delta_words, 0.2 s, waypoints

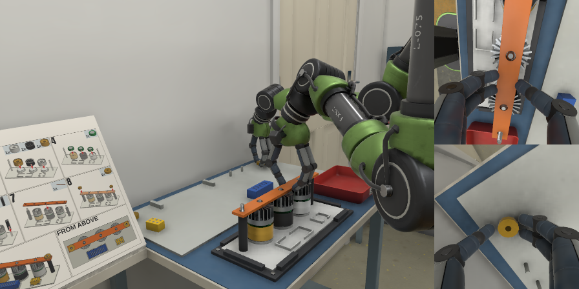R 138 357 1191, 0 100 0, 41 0 -91, 33, tips 0 -26 145, 12 25 146, -12 25 147. L 156 283 760, 1 100 -8, -76 6 64, 22, tips 0 20 144, 12 -19 146, -12 -19 146. Base. Camera 375, -1 24 97, 100 4 0

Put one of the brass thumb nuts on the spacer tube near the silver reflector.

R right 0 open 4t500498500i500502500m500502500 L near 1 tipaway 0 close 15t500480492i500517493m500517494 B500500500
